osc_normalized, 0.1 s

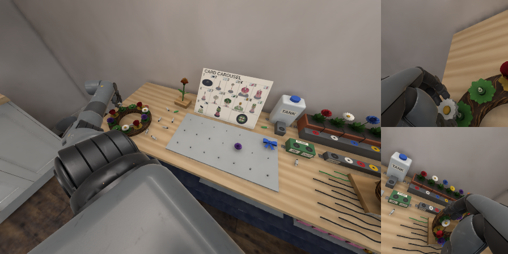R 520 -312 420, 0 0 -100, 100 0 0, 96, tips 17 -13 122, 29 106 123, 6 107 125, -18 107 121. L 237 879 88, 0 0 -100, -55 -83 0, 35, tips 17 -22 123, 26 -74 124, 6 -73 125, -14 -43 56. Base. Head 45 50. Camera 104 55 648, 46 46 -76, 71 -71 0

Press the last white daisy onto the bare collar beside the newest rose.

[0.000, 0.000, 0.000, 0.000, 0.000, 0.000, -1.00, 0.000, 0.000, 0.000, 0.000, 0.000, 0.000, 0.000, 0.000, 0.000, 0.000, 0.000, 0.000, 0.005, -0.005, -0.025, 0.000, 0.000, 0.000, 0.58, 0.000, 0.000, 0.000, 0.000, 0.000, 0.000, 0.000, 0.000, 0.000, 0.000, 0.000, 0.000, 0.000, 0.000, 0.000, 0.000, 0.000]
